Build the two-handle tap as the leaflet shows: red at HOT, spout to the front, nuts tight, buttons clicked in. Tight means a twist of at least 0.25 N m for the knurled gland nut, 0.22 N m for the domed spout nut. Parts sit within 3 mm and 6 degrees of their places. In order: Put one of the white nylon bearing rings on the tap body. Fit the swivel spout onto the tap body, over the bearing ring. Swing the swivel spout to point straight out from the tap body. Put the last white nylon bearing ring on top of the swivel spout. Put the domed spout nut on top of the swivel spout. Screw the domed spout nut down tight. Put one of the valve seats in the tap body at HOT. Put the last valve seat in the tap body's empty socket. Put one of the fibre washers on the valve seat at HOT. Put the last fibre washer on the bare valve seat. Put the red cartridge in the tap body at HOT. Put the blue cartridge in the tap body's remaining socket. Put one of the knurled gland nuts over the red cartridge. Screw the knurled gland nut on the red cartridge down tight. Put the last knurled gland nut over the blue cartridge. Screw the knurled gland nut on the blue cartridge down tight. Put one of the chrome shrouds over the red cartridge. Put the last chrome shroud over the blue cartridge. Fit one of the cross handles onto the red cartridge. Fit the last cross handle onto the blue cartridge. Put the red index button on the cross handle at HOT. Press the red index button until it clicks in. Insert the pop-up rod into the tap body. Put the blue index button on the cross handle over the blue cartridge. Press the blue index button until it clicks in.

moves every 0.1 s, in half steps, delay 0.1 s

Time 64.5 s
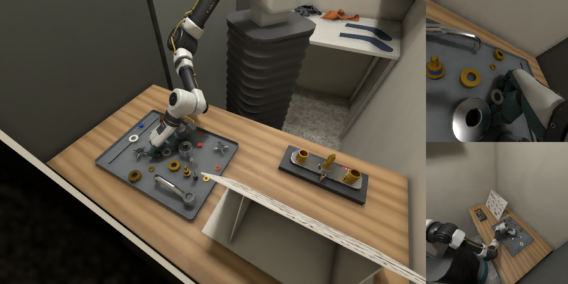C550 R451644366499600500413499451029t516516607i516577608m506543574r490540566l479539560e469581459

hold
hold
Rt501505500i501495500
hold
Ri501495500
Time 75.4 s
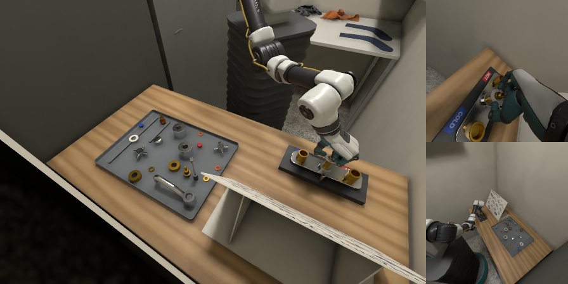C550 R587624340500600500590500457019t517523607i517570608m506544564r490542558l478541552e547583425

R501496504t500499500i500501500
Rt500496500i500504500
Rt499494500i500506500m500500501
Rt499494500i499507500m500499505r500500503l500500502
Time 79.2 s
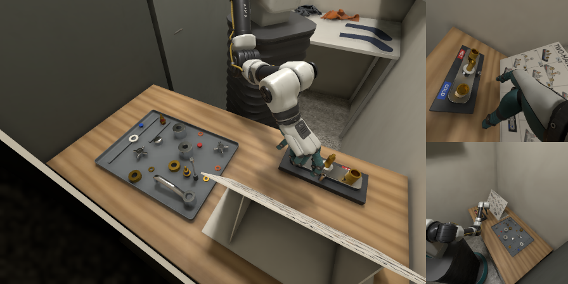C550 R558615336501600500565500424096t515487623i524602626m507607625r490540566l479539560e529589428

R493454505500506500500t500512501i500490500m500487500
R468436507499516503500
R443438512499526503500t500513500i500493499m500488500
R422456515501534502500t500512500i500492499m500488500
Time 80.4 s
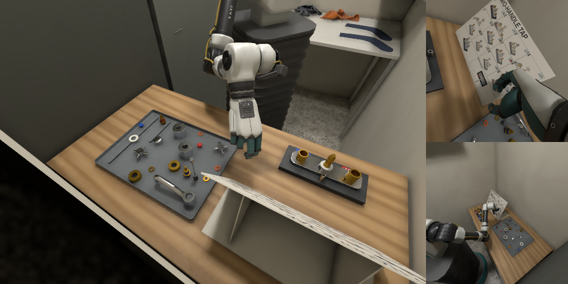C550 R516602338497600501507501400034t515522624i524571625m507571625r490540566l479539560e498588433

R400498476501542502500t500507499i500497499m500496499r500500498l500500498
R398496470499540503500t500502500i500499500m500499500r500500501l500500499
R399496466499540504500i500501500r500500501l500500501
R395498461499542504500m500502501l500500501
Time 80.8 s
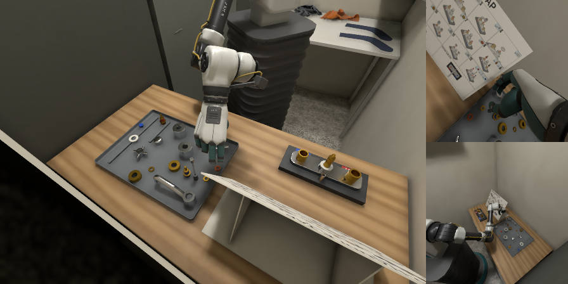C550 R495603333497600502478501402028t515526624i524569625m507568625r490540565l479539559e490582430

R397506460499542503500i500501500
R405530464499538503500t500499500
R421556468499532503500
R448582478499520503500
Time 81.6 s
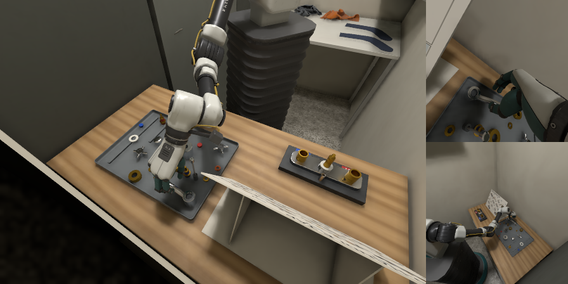C550 R469622322496600503445500416031t515524624i524570625m507570626r490540566l479539560e495577422

R503512503
hold
R501500504
hold
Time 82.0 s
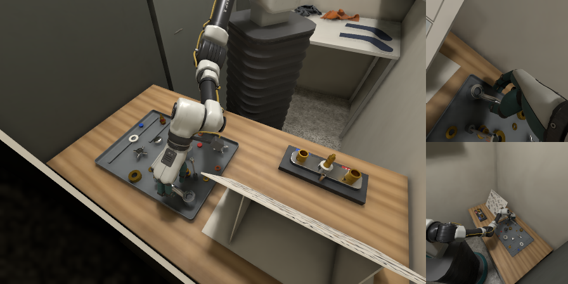C550 R469626322495600503446500416031t515524624i524570625m507570626r490540566l479539560e496578422

hold
hold
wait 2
R497510503500496500500
R492526503500490500500
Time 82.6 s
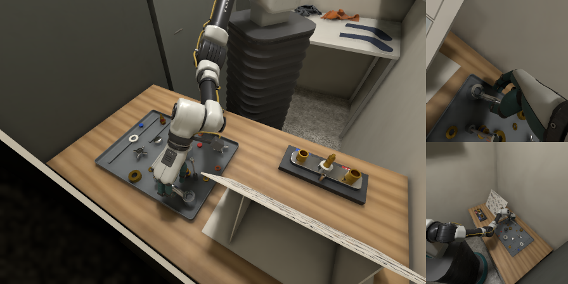C550 R469627322495600503446500416031t515524624i524570625m507570626r490540566l479539560e496578422

R492534503500490500500
R497532503500494500500
R501518504
hold
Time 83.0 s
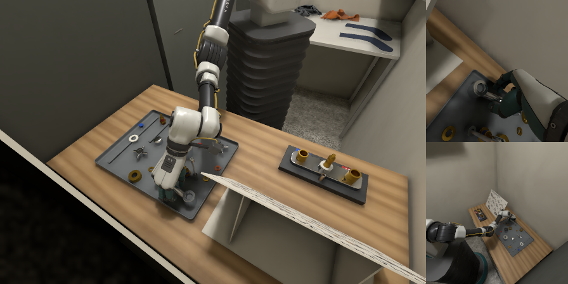C550 R468634322496600503451501413031t515524624i524570625m507570626r490540566l479539560e497578421

R501496504
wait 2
Rt500505500i500496500m500494500
hold
Rt500505500i500496500m500494499
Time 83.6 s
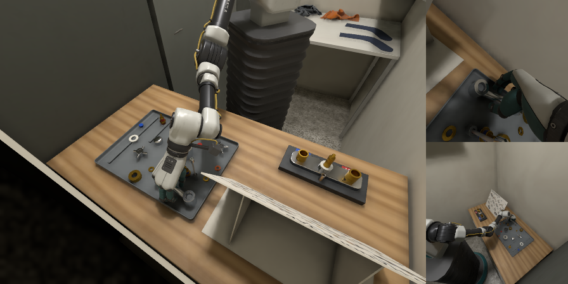C550 R467634322495600503451500413029t515525624i524569625m507569626r490540566l479539560e497578422

Rt500504500i500496500m500494499
Rt500504500i500496500m500495500
Rt500504500i500496500m500496500
Rt500499500i500495500m500501500
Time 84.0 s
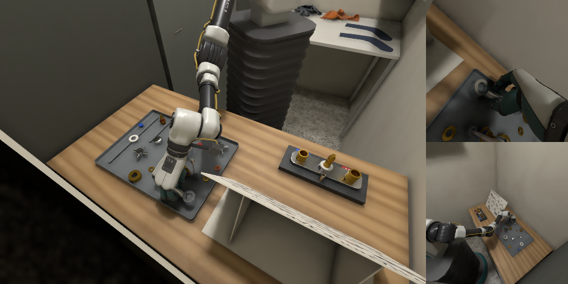C550 R467634322495600503451500413016t515530625i524563625m507561625r490540566l479539560e497578422

Rt500499500m500501500
Rt500501500i500499500m500499500
Rt501510498i499498499m499495499r500500499l500500499
Rt501518495i499495498m499492497r500500497l501500497
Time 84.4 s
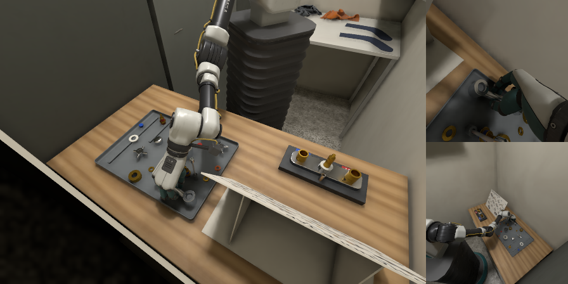C550 R467634322495600503451500413017t515529625i524560626m507561626r490540566l479539560e497578422

Rt502521493i499492497m499491496
Rr500500497l501501497
Ri499491497m500490496r500500497l501500497
Rr500500497l500500498
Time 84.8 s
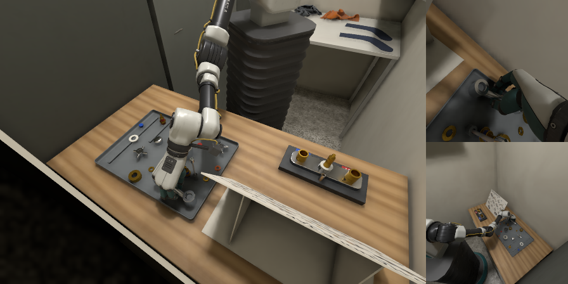C550 R468634322495600503451500413012t515533624i524560625m506560625r490540563l479540556e497578422

Ri498491497r500500497l500500498
hold
Rm499490495r500501497l500501498
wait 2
R501484502r500501498l500501499
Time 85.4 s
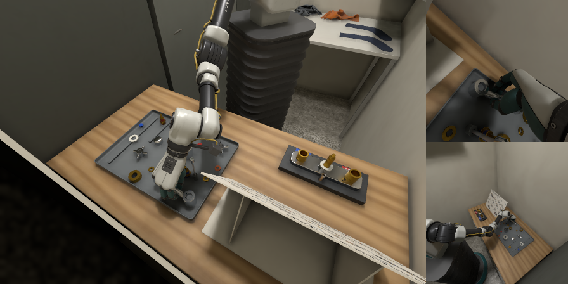C550 R468634322495600503451500413012t515533624i523560625m506559625r490541558l479540552e497578422

R501468502
R501448502
R501438504r499502499l500501499
R501434504
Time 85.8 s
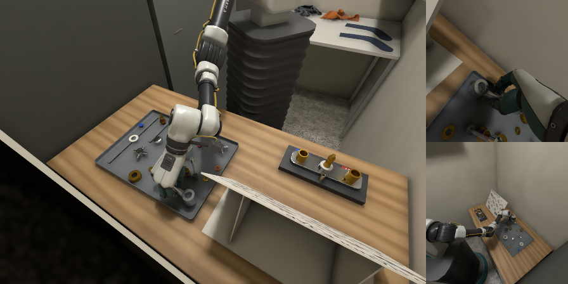C550 R468630322496600503451500413012t515533624i523560625m506559625r490541556l478541552e496578422

R501436504
R501436502
R501436502
R503436503
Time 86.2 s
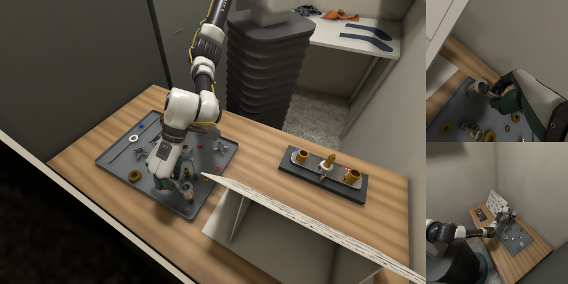C550 R467618322495600503451500413012t515533624i523560625m506559625r490543556l478542551e492577423

R501436504
R501434502
R503436501
R505434502
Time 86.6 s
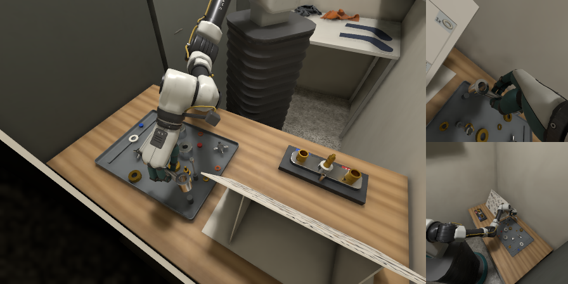C550 R467606322495600503450500413012t515533624i523560625m506559625r490543556l478542551e489574421

R510432505500502500500
R522428509500508500500
R540430511500514500500
R563438516500522500500
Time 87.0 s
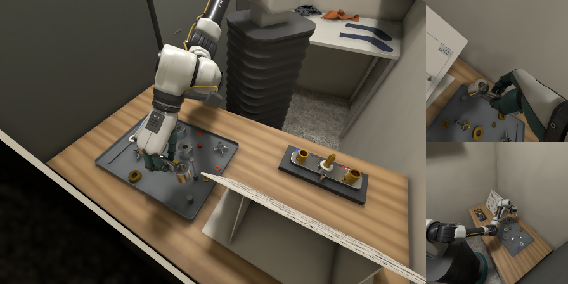C550 R469593322496600503449500414012t515533624i523560625m506559625r490543556l478542551e489571419

R585456519500528500500
R602474524500534500500
R613486526502538499500
R616494527502540499500t501519494
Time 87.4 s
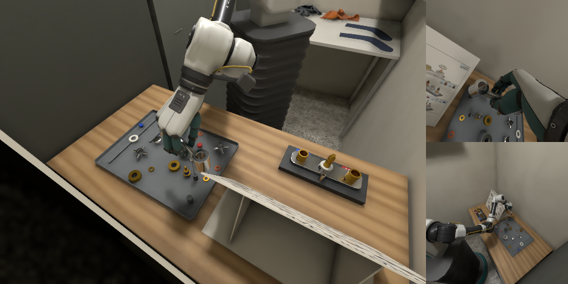C550 R488585326496600503431500427012t515533624i523560625m506559625r490543556l478542551e508574414

R617496527500540500500
R614504528501540502500
R611518527501540502500
R597540523502534499500
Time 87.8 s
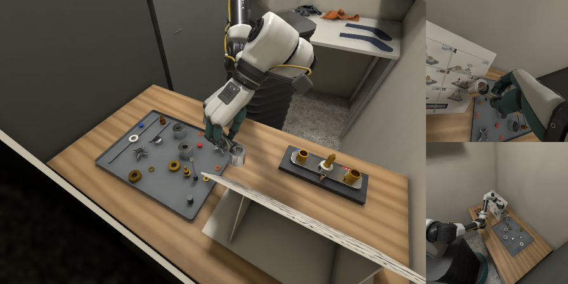C550 R511585331497600504413500450012t515533624i523560625m506559625r490543556l478542551e530575413

R572564519502524499500
R544572512500514500500
R519560506500506500500
R506536504
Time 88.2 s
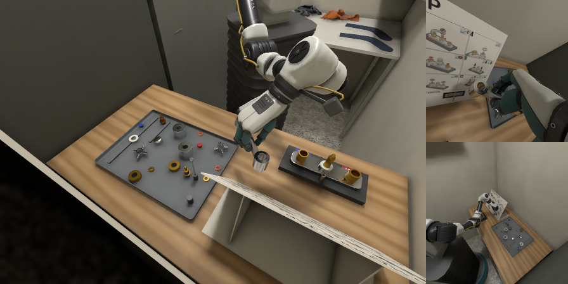C550 R524598334498600505407500464012t515533624i523560625m506559625r490543556l478542551e538578416

R501512504
hold
hold
hold
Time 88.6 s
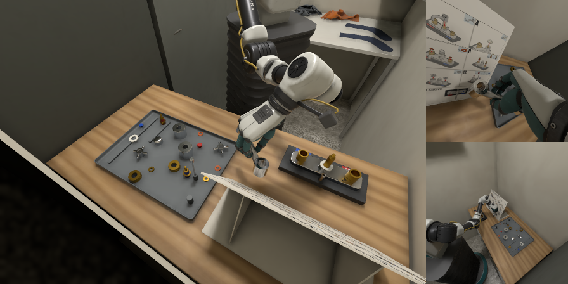C550 R524602334498600505407500464012t515533624i523560625m506559625r490543556l478542551e538578417

B499504503
B496514511
B493527521
B490538529
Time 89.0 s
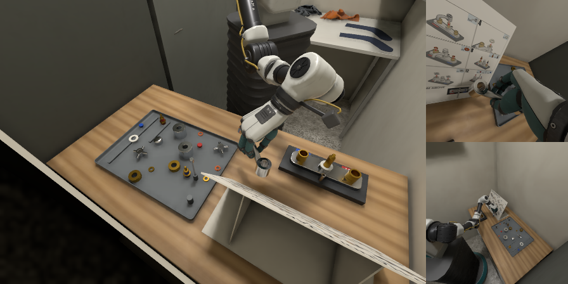C550 R529603335499600506407501462012t515533624i523560625m506559625r490543556l478542551e546578420

B488544533
B488542531
B490533525
B494521517
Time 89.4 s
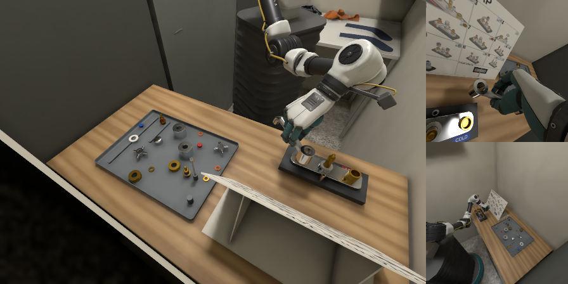C550 R559601344497600505411500455012t515533624i523560625m506559625r490543556l478542551e563578427

hold
hold
hold
hold
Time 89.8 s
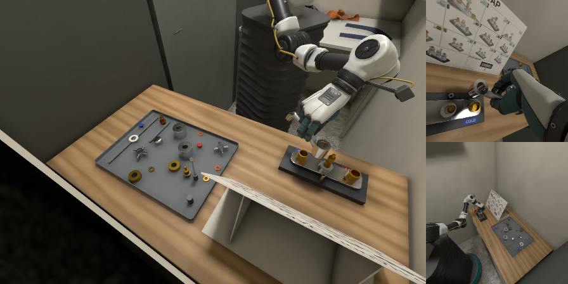C550 R565602346497600505412500452012t515533624i523560625m506559625r490543556l478542551e568578430

hold
hold
hold
hold
